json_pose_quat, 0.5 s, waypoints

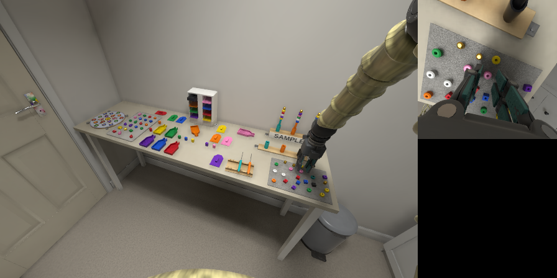R 751 -372 851, 1 0 -100, -15 -99 0, 30. Camera 136 12 1455, 78 11 -62, 14 -99 0
{"arm": {"position": [0.751, -0.372, 0.851], "rotation": [0.000, -0.997, 0.076, -0.004], "gripper": 0.030}}

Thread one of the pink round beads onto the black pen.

{"arm": {"position": [0.749, -0.373, 0.825], "rotation": [0.000, -0.997, 0.081, -0.004]}}
